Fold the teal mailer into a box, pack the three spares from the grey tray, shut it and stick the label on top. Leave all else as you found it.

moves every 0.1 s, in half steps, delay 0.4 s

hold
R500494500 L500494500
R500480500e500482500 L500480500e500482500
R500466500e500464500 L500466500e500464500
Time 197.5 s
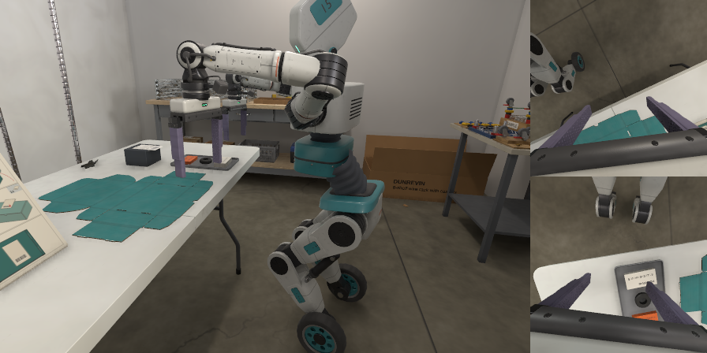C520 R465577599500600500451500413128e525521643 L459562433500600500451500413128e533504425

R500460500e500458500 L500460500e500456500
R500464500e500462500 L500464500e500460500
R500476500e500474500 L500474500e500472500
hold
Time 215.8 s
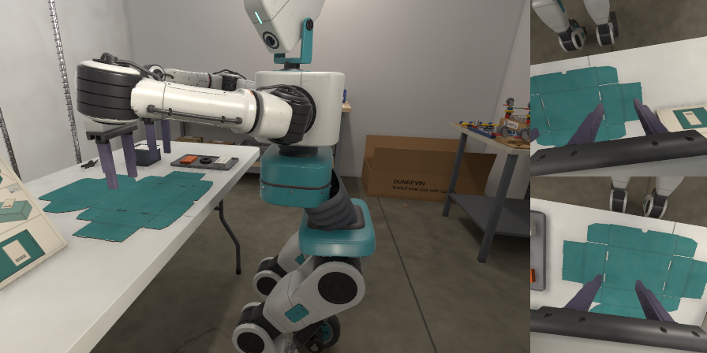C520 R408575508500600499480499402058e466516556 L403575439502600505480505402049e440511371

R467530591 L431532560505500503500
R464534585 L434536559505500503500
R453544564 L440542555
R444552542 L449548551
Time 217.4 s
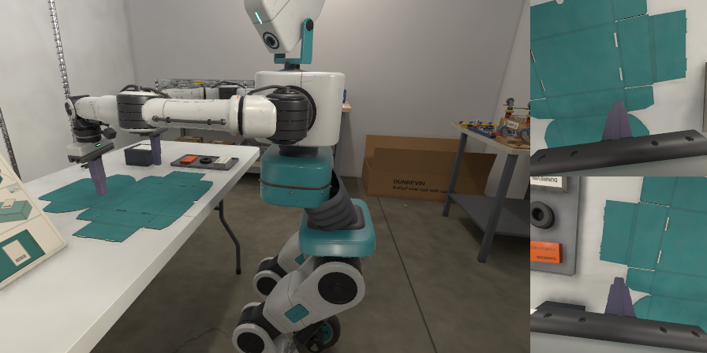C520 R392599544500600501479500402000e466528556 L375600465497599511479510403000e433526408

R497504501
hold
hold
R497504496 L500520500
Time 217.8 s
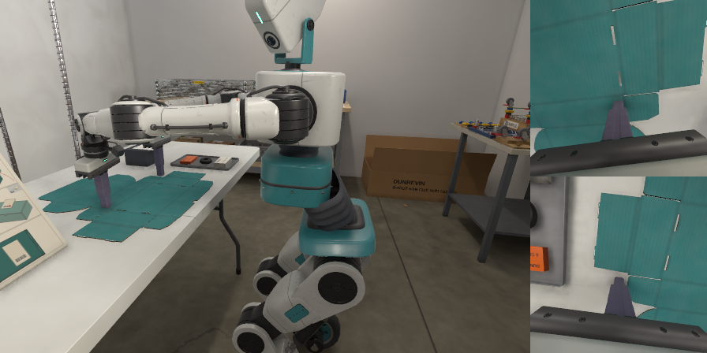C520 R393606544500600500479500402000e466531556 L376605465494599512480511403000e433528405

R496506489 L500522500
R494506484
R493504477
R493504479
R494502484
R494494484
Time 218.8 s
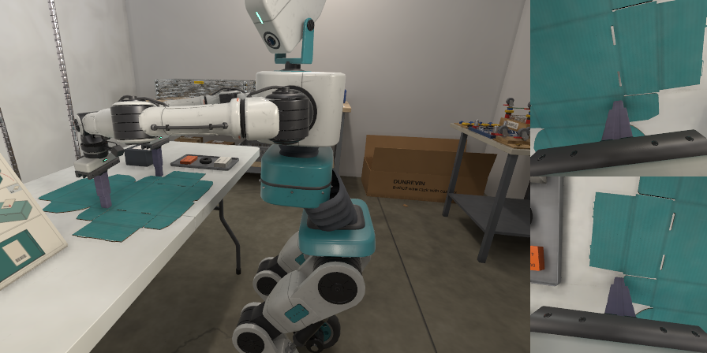C520 R392606541500600502479501402000e465531554 L376605465495599512480510403000e433528406

R490460453464498505500
R487466440459498507500 L503522504
R485476430459500507500
R485488430466500506500
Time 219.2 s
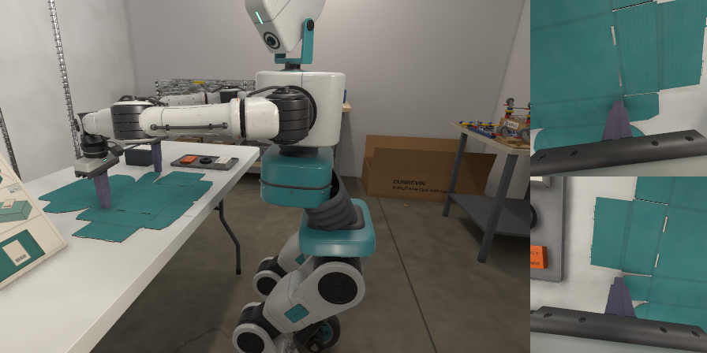C520 R392599539498600495479495402000e466528557 L376605465495599511480510403000e433528406

R484496432472500507500
R485518435483500503500
R486538442
R488548447498500499500
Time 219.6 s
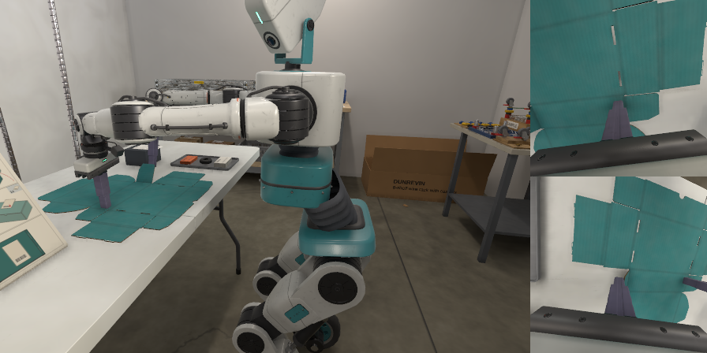C520 R389592527493595468481468407000e468530559 L376605465494599512480510403000e433528405

R490550457
R493546474
R496536489
R498524499
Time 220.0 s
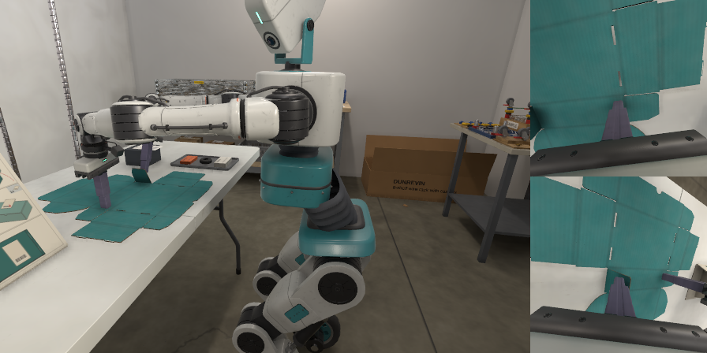C520 R386596513491591459482458411000e465535553 L376605465494599512480510403000e433528405

R498516499
R495494491
R493466477503500499500
R488458456513502506500
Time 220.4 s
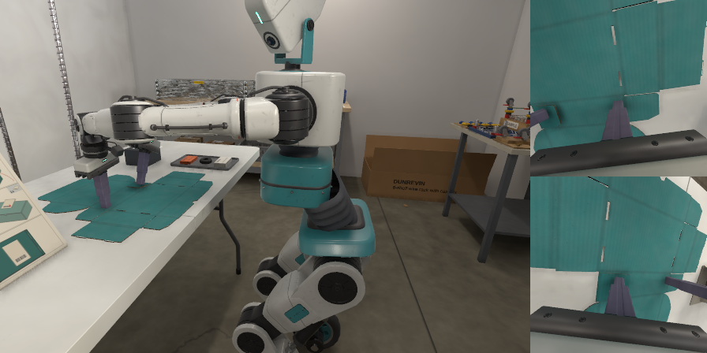C520 R385603509491591459482458411000e465538550 L376605465494599512480510403000e433528405

R482474449528506511500 L503520504
R483510456532506507500 L503502504
R489542472528504502500 L502478501
R495552491515502501500 L495472473497500496500
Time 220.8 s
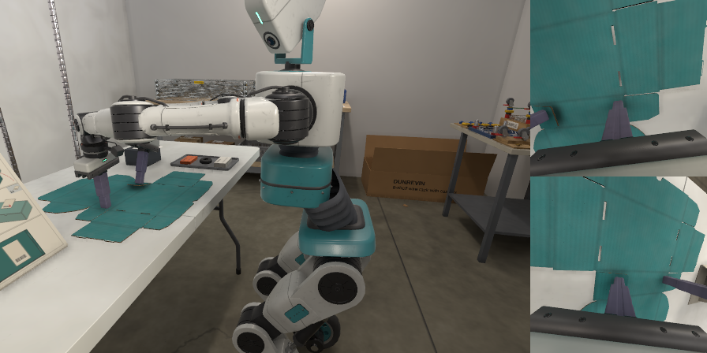C520 R384599505491591461482460410000e463534549 L376605465495599511480510403000e433528405

R499544497 L488480437493500497500
R500528500 L484498414491500496500
R500520500 L480504413489500495500
L481510415489500495500
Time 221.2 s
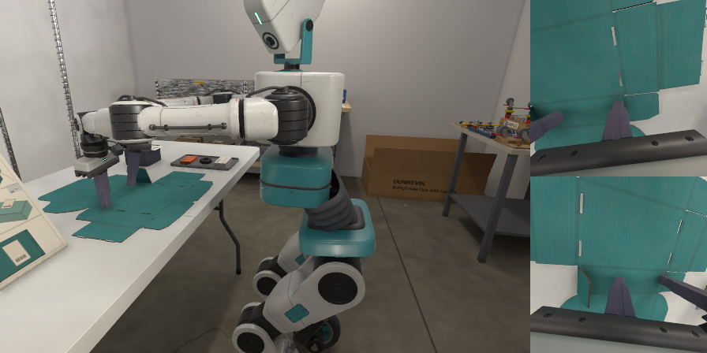C520 R382603497486597481480478404000e460533540 L376602465495599511479510403000e432526404

L483514421491500496500
L489522448493500497500
L495532487
L501526512
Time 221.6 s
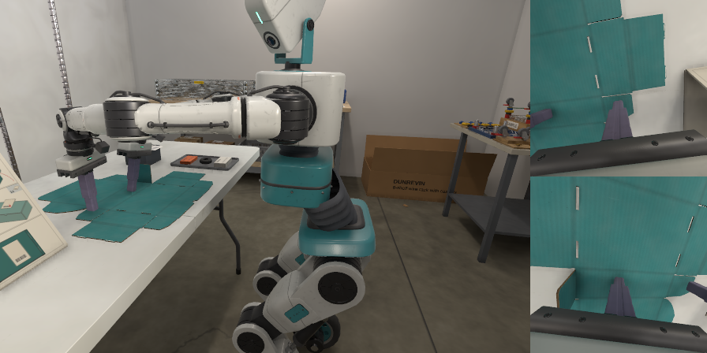C520 R382605497485597482480479404000e460534540 L372601447498600504480504402000e432526398

L499510515
L502506519
L503504521
L504504520
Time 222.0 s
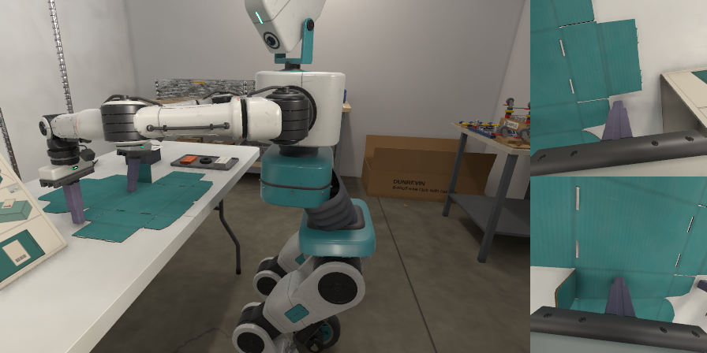C520 R382605497485597482480479404000e460534540 L371606438500600500480500402000e433528397

L503502517
L502494519
R501520498500498500500 L502482519
L504468524510502498500
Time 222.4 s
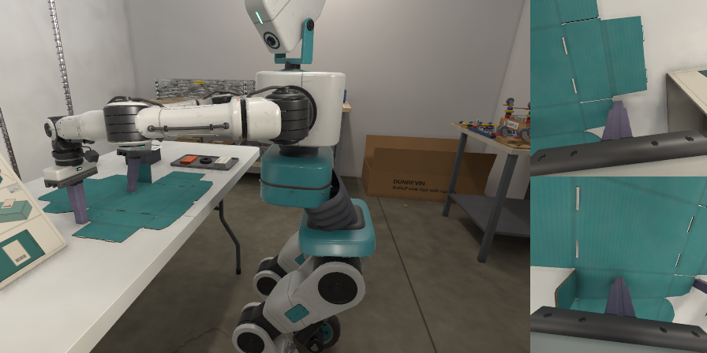C520 R382605497485597482480479404000e460534540 L371606440500600499480499402000e432528399

R499520497500500500500 L506462529517502497500
L508460539527502495500
L509460551535502492500
L512466563540502491500
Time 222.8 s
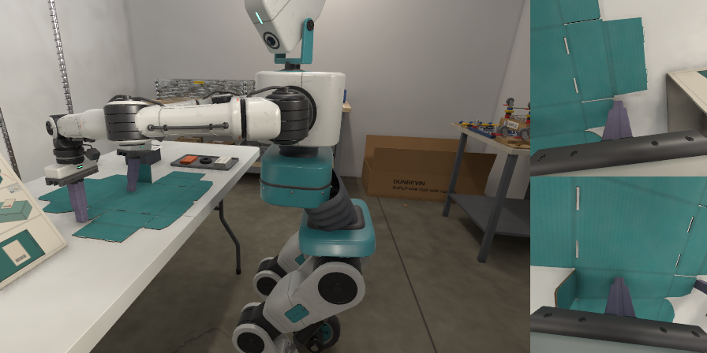C520 R382605497485597482480479404000e460534539 L371603441500600499480499402000e432526399

L513476573542500491500
L512488568535500492500
R502520496 L512498568528500493500
L512518568517500497500
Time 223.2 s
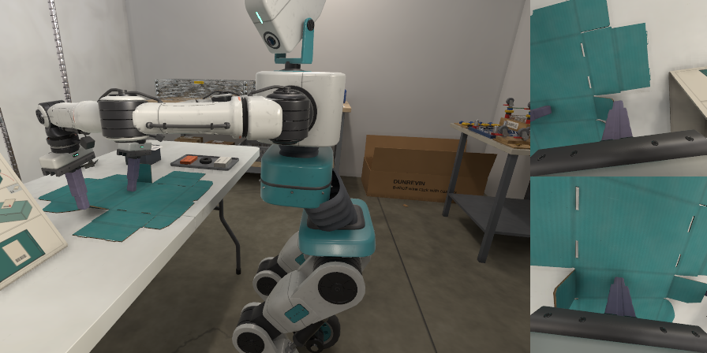C520 R382605498485597483480480404000e460534539 L372593447503598518480518404000e433525394

L511538561507500499500
L509548551
L508550544
L502544528
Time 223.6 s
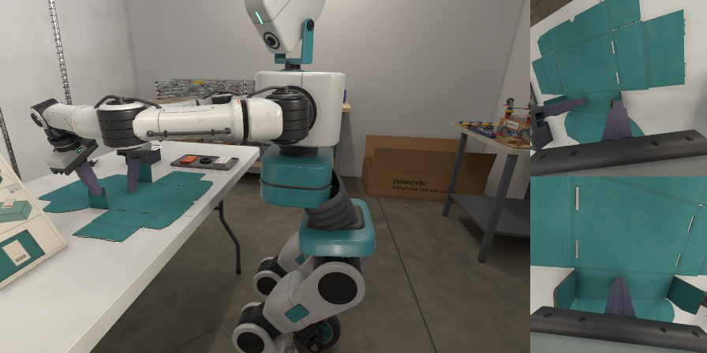C520 R382605498485597483480480404000e460534539 L376592462508591540481541411000e433529395

L499536511
L497524501
hold
L499498506
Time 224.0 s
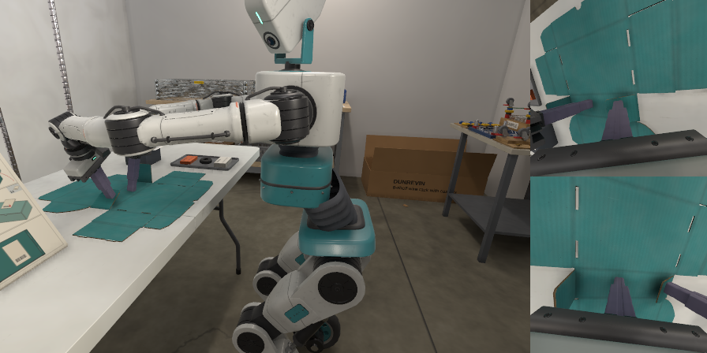C520 R382605498485597483480480404000e460534539 L378601473509591541481542411000e433534402

L501472516e497476505
L505448527498500499500
R500518496 L503438526496500500500
R500486496 L499446506483500503500
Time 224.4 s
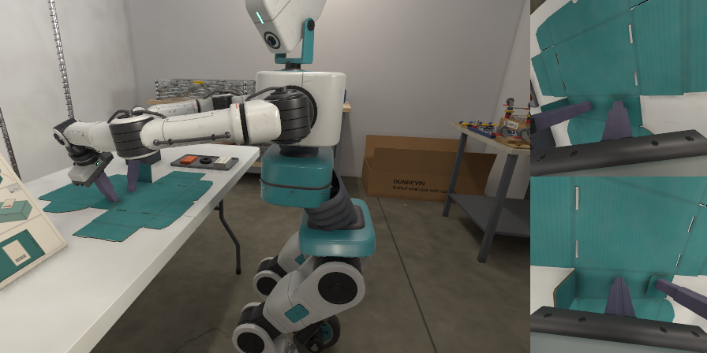C520 R382605498485597483480480404000e460534539 L378603474508590542481543411000e433535403

R501444498 L494456484471500506500
R507416521492498494500 L495472482475500506500
R519420549485494484500 L499488493
R513452542487496485500
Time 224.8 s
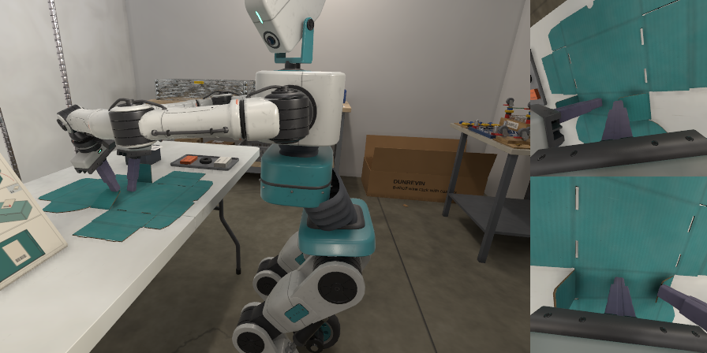C520 R382605498486597483480480404000e460533539 L379592478508592539481539410000e433526407

R506482516
hold
hold
hold
